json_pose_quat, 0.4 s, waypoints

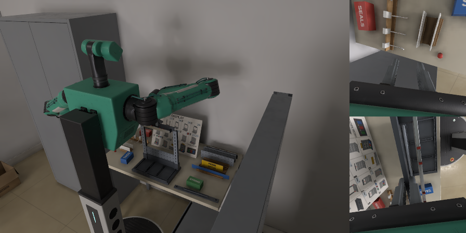R 413 -67 360, 1 1 -100, -100 0 -1, 8. L 447 350 186, 35 -1 -94, -94 2 -35, 36. Base. Camera -706 -856 1149, 76 44 -48, 49 -87 -4
{"right": {"position": [0.413, -0.067, 0.360], "rotation": [0.007, -0.707, 0.707, -0.001], "gripper": 0.008}, "left": {"position": [0.447, 0.350, 0.186], "rotation": [0.125, -0.689, 0.702, -0.128], "gripper": 0.036}, "base": [0.000, 0.000, 0.000]}

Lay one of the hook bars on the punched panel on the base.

{"right": {"position": [0.412, -0.066, 0.230], "rotation": [0.007, -0.708, 0.707, -0.002], "gripper": 0.000}, "left": {"position": [0.447, 0.350, 0.185]}}
